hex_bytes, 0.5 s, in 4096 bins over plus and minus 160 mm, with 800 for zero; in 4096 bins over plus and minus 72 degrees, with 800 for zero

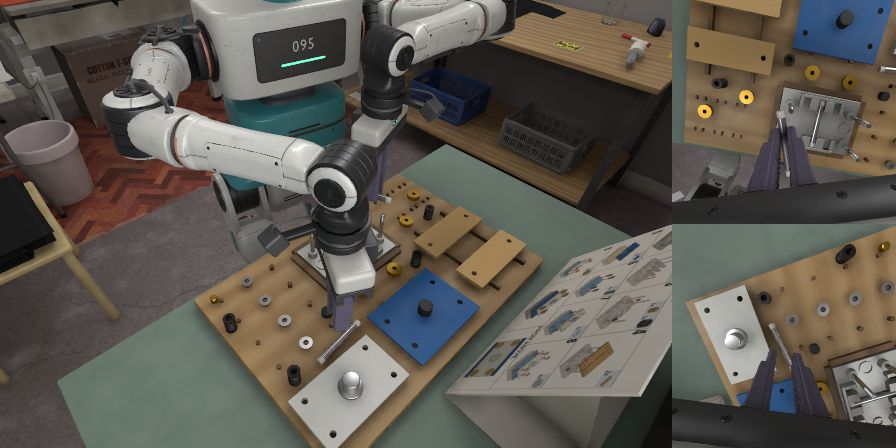R 11 516 344, 0 100 0, -27 0 96, 22. L 77 478 588, 0 100 0, -47 0 -88, 11. Base. Camera 619, 1 69 72, 100 -1 0

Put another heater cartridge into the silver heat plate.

800800800800800800D408139C9A1180A7FE9FBEF1800800800
